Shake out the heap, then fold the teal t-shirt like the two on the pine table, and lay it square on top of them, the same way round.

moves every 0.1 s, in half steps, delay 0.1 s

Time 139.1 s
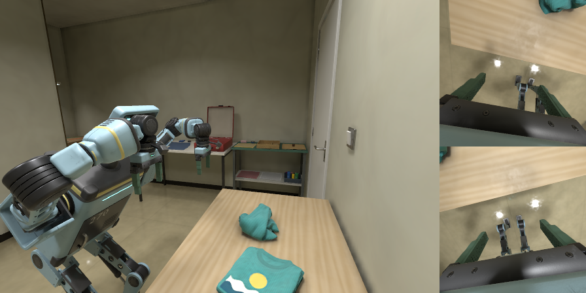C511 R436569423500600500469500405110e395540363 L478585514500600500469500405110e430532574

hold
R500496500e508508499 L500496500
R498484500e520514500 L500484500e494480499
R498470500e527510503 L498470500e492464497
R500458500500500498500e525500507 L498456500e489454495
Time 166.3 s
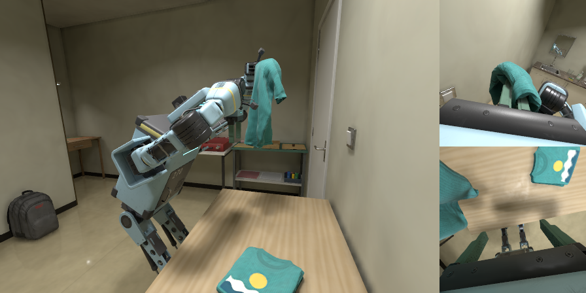C511 R516537467499600500469500405110e478517410 L553460490515515402401500485006e530514588

E511392
E514372
E514365
E513373
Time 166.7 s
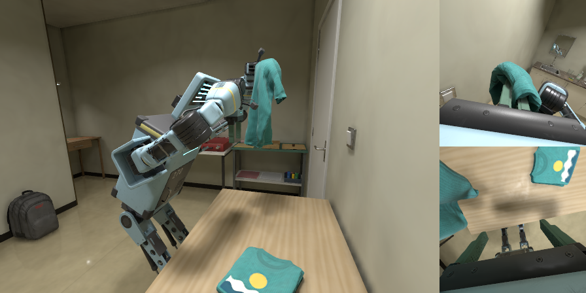C511 R516537467499600500469500405110e478517410 L553460490515515402401500485006e530514588

E511395
E508429
hold
hold
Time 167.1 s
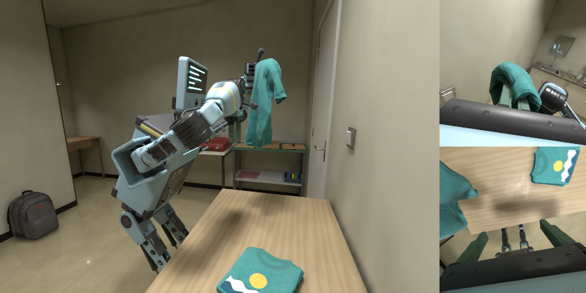C511 R516537467499600500469500405110e478517410 L553460490515515402401500485006e530514588

hold
hold
hold
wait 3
R498502500502504502500
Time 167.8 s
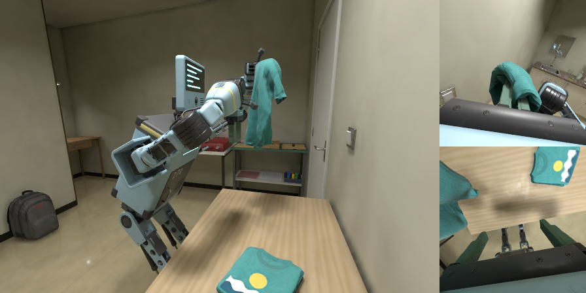C511 R516537467499600500469500405110e478517410 L553460490515515402401500485006e530514588

R497506503503508503500
R495512503506512507500e496502493
R493516504508518510500e493502489
R491518504511524512500e493504487
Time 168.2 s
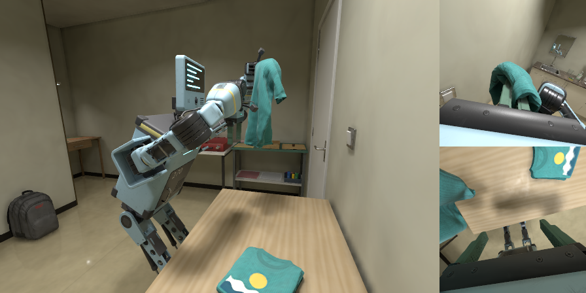C511 R515539468496600504462502407110e478518409 L553460490515515402401500485006e530514588

R489522507512528516500e493508485 L502500500
R486522509513534520500e490508484
R484524512515540523500e490510482
R482524512516546527500e487510478
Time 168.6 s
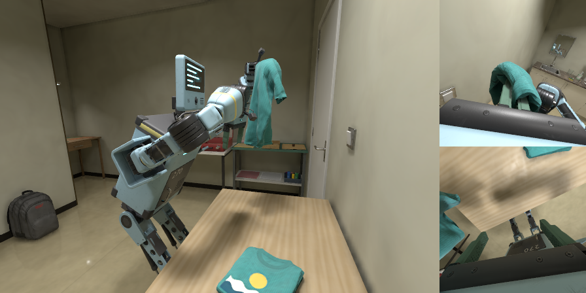C511 R513543469485598515441503419110e476519406 L554460490515515402401500485006e530514588

R482524512515550531500e485510477
R481522515516554537500e485512477
R481518516516558544500e484516475
R485514516515562548500e482514475
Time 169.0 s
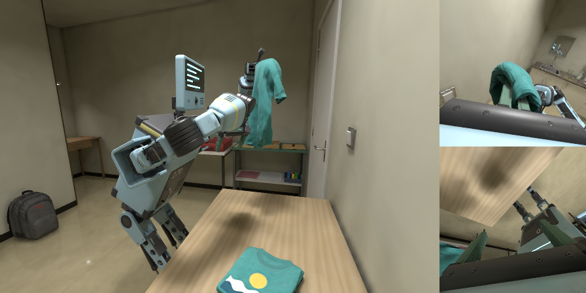C511 R509548473470589535415492448110e473521401 L554460490515515402401500485006e530514588

R487512515514566554500e479518472
R491508514513568561500e477520470
R497504513512570565500e477518472
R504500509509570570500e475518473
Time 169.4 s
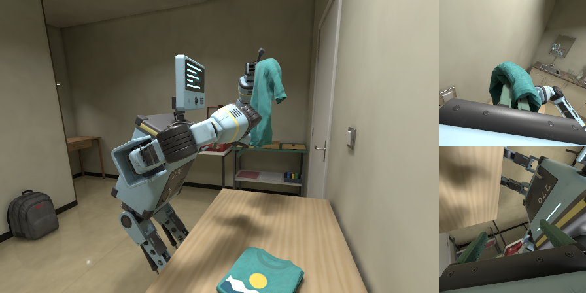C511 R506551476460569561410456491110e469525395 L554460490515515402401500485006e530514588

R511498506511568575500e474518473
R521496502512566579500e476522475
R530496495512564583500e474520475
R535498490513562585500e472520475
